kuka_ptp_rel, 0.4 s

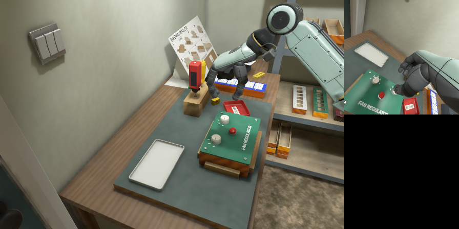R joints -10 26 101 10 -91 -14, 693 158 247, 0 0 -100, 89 46 0, 44, tips 20 25 149, 31 87 150, 8 88 150, -13 48 80. Torso joints 742. Base. Camera 269 656 649, 66 -45 -60, -60 -80 -6

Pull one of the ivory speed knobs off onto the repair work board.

PTP_REL {A1 -4.06, A2 -0.46, A3 0.69, A4 -0.71, A5 0.25, A6 0.69}
SET_base({forward 4.7, left -0.1, turn_left -2.81})
